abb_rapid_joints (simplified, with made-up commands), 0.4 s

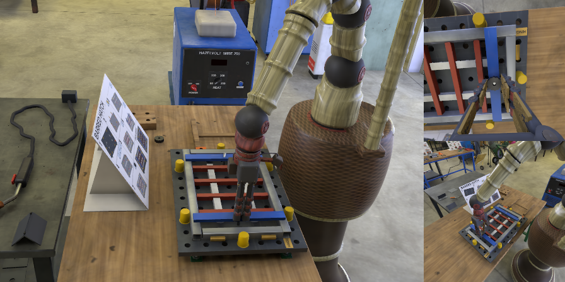R joints -45 18 34 89 0 39 47, 431 401 104, 0 0 -100, 3 100 0, 34. Torso joints 290. Base. Camera 695 1383 933, -14 -84 -52, -99 12 7
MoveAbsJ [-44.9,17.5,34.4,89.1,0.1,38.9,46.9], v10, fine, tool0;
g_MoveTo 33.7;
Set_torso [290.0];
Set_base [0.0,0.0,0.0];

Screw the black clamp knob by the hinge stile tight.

MoveAbsJ [-45.0,17.5,34.4,89.2,0.3,38.9,93.5], v10, fine, tool0;
g_MoveTo 0.3;
Set_base [-0.1,-0.1,0.0];
